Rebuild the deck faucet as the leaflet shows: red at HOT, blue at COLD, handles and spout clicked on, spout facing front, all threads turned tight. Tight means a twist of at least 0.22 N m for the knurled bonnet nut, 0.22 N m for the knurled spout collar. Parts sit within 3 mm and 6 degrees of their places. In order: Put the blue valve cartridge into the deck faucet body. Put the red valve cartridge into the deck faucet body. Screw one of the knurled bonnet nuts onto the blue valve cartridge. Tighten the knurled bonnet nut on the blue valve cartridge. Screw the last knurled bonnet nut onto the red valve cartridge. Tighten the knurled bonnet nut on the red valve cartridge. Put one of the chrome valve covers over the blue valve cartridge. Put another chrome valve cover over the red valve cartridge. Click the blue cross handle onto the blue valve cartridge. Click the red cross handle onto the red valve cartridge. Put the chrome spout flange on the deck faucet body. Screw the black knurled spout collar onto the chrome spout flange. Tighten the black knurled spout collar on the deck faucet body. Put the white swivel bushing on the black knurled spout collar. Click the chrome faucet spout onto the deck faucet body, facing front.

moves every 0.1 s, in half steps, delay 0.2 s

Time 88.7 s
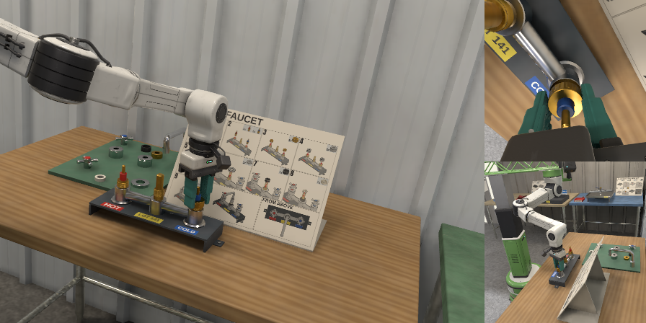C521 R491630510500600500577500564036e431547452

R500500500500608500500e497508497
R500500500500608500500
R500500500500608500500
R500500500500610500500
R500500498500610500500e496516499
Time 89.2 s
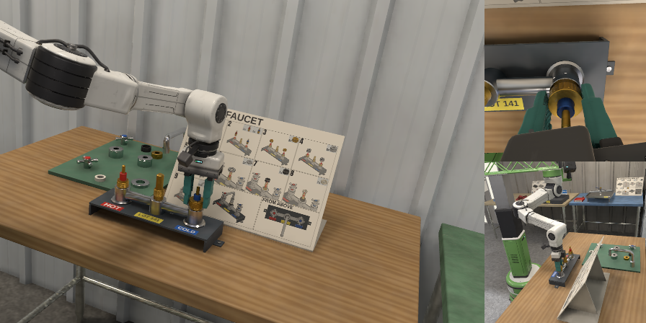C521 R491630510500600500596500471036e431550452

R500500498500608500500
R500500498500608500500e500510502
R500500498500610500500
R500500498500610500500
R500500498500608500500e496520501
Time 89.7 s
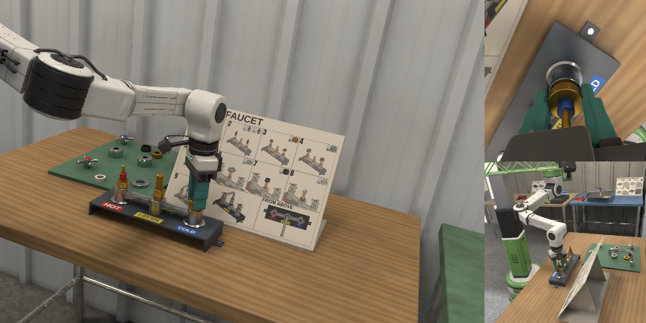C521 R491630510500600500528500404036e430554451

R500500498500608500500
R500500498500608500500e496518501
R500500498500610500500
R500500498500610500500e495522503
R500500498500608500500
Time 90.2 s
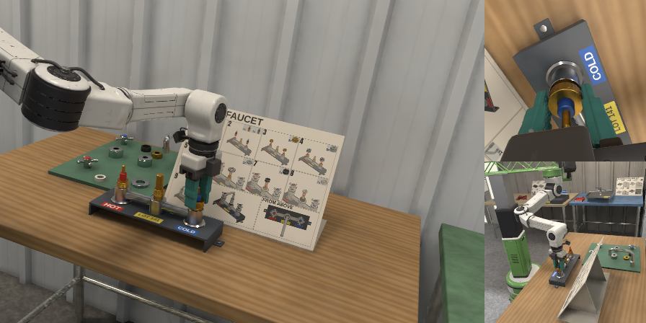C521 R491630510500600500435500424036e428560452

R500500498500608500500e493522503
R500500498500602500510
R500500498500566500507
hold
R500500498500504500500
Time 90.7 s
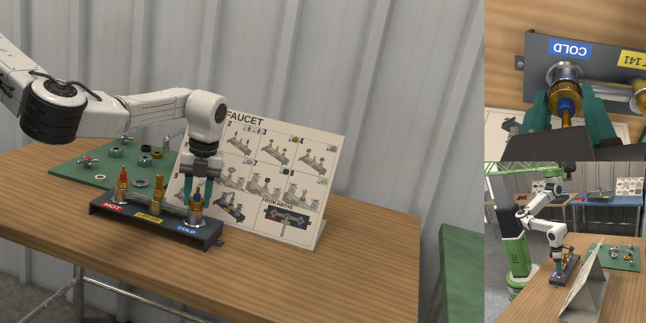C521 R491630510500600500400500507036e427566453

hold
hold
R498500502500492500500
R498498502500456500500e505484497
R500498500500416500500
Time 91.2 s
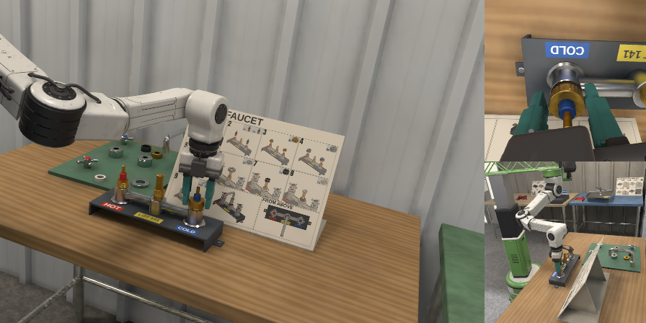C521 R491630510500600500401500512043e426567453

R500500500500398500500e507474495
R500500500500394500500
R500498500500394500500e507476497
R500498500500394500500
R500500500500394500500e506476499
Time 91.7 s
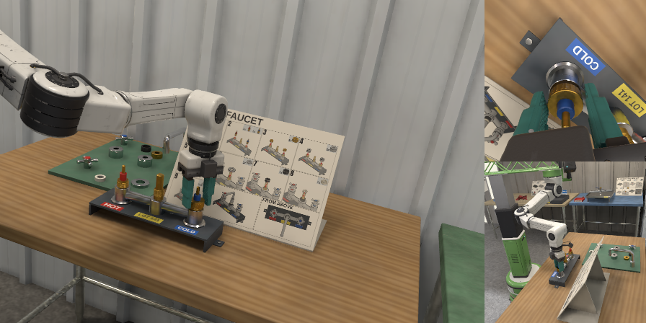C521 R491630510500600500421500438043e428562452

R500500500500394500500
R500500500500394502500
R500500500500394500500e508480502
R500498500500394500500
R498498500500394500500
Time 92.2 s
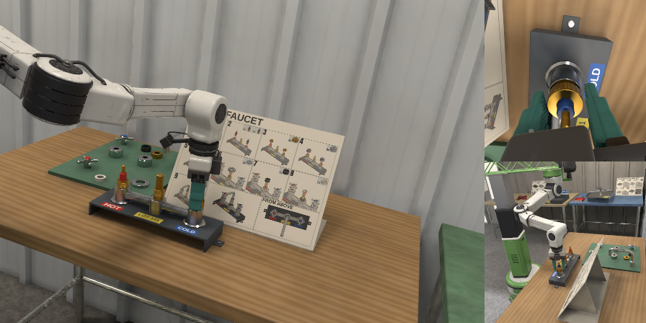C521 R491630510500600500506500400043e429557452

R500498500500394500500e502482498
R500500500500394500500
R500500500500394500500
R500500500500394500500e504482501
R500498500500394500500
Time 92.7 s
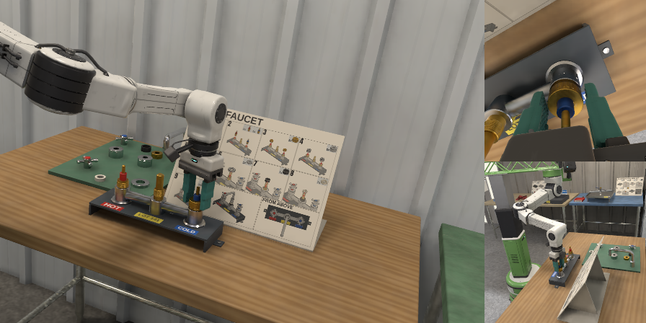C521 R491630510500600500586500449043e430552451

R500498500500394500500
R500500500500394500500e503486503
R500500500500394500500
R500500500500394500500
R500500500500394500500e503488503
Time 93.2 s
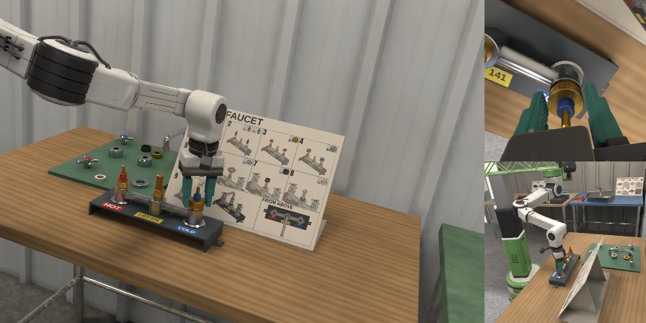C521 R491630510500600500591500542043e431548452

R500498500500394500500
R500498500500394500500
R498500500500394500500e503490503
R500500500500392500500
R500500500500392500500
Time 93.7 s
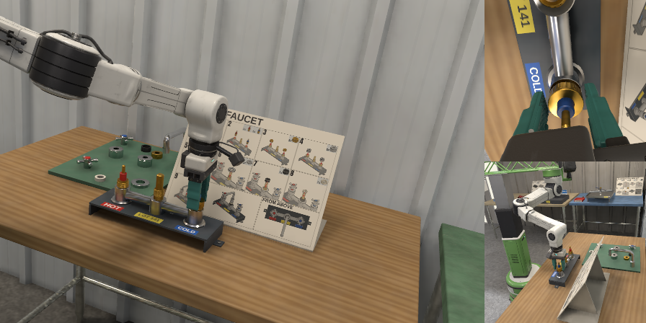C521 R491630510500600500517500599043e432546453

R500498500502402500500e498490498
R500498500502438500500
R500498498500476500500
R500500500
R500500500500500500460
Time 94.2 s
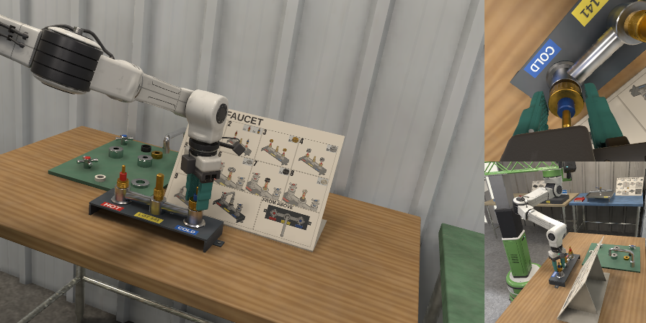C521 R491630510499600500444499583043e432543453

R500500500500500500460
R500500500500500500460
hold
R498500500500500500460
hold
hold
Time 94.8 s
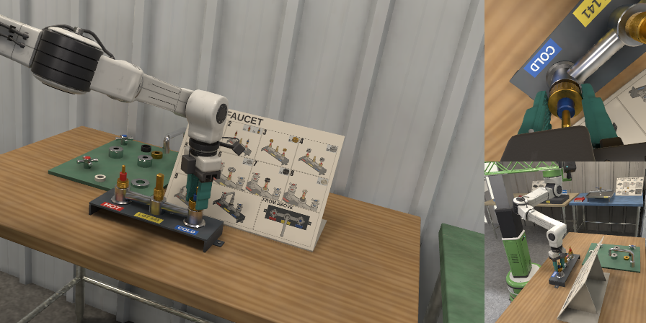C521 R491630510499600500443499582036e432543453

hold
R500500500500544500500
R500500500500586500500e500504500
R500500498500604500500
R500500498500604500500
R500500498500606500500e495508495
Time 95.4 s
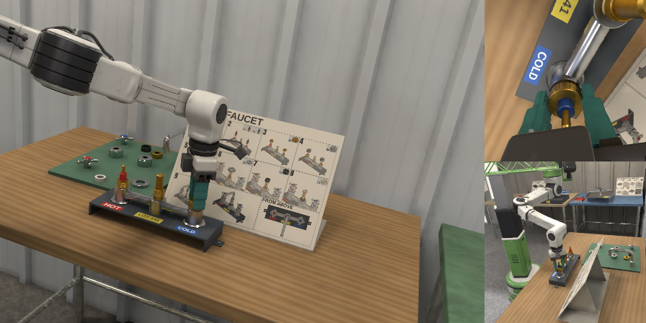C521 R491630510500600501479499598036e432544453

R500500500500606500500
R500500500500606500500
R500500500500606500500e497512497
R500500498500606500500
R500500498500604500500e500506500
